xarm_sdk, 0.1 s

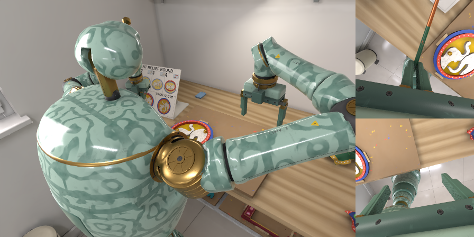R 416 -227 1146, 0 0 -100, 0 -100 0, 110. L 382 387 1021, 1 -1 -100, 49 -87 1, 8. Base. Camera -159 -475 1597, 54 61 -58, 68 -72 -13
right.set_servo_cartesian([416.3, -227.5, 1145.9, 180.0, -0.1, 0.0])
right.set_gripper_position(850)
left.set_servo_cartesian([381.8, 387.0, 1021.3, 179.3, -0.4, 29.3])
left.set_gripper_position(59)
base.move(0.0, 0.0, 0.0)

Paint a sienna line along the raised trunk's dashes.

right.set_servo_cartesian([416.3, -228.0, 1145.8, 180.0, -0.1, -0.1])
left.set_servo_cartesian([382.1, 392.9, 1018.8, 180.1, -1.0, 30.8])
left.set_gripper_position(3)
